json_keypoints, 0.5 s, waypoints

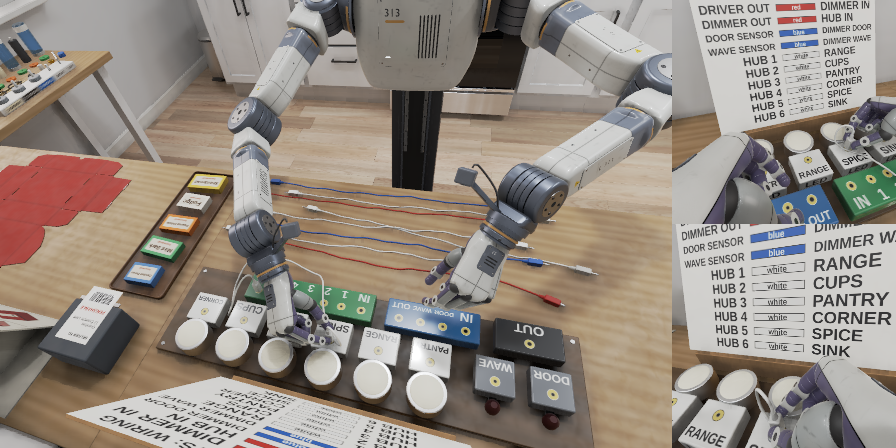R 766 -69 864, 2 70 -71, 100 -2 1, 1, tips 14 34 124, 16 56 126, 7 45 63, -10 43 56, -22 42 51. L 677 103 923, -1 -57 -82, -100 2 0, 13, tips 15 -27 124, 15 -67 125, 7 -43 74, -10 -40 66, -22 -39 59. Base. Camera 1011 91 1485, -61 -25 -75, -25 96 -12
{"right": {"points": [763.8, -152.9, 949.0, 755.0, -68.4, 863.6, 776.4, -68.7, 863.7], "thumb": [14.1, 34.3, 124.0], "index": [15.8, 56.5, 125.8], "middle": [6.8, 44.7, 62.7], "ring": [-10.1, 43.3, 55.9], "little": [-22.0, 41.9, 50.8]}, "left": {"points": [678.0, 171.4, 1021.7, 660.0, 103.0, 923.3, 693.4, 102.3, 923.4], "thumb": [15.0, -26.5, 124.4], "index": [15.5, -66.7, 125.0], "middle": [6.6, -43.2, 73.9], "ring": [-9.7, -40.1, 66.2], "little": [-21.6, -39.2, 59.3]}, "base": [0.0, 0.0, 0.000]}

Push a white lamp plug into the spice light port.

{"right": {"points": [763.4, -153.7, 961.2, 755.8, -69.0, 875.9, 775.7, -69.3, 876.1], "thumb": [17.4, 60.1, 114.0], "index": [20.9, 30.0, 113.7], "middle": [6.8, 44.8, 62.7], "ring": [-10.2, 43.2, 55.5], "little": [-21.7, 41.9, 50.2]}, "left": {"points": [677.6, 171.5, 1022.0, 659.7, 103.1, 923.6, 693.1, 102.4, 923.6], "thumb": [15.7, -26.9, 124.4], "index": [15.4, -66.4, 124.9], "middle": [6.6, -43.3, 74.2], "ring": [-9.8, -40.0, 65.6], "little": [-21.5, -39.2, 59.3]}}
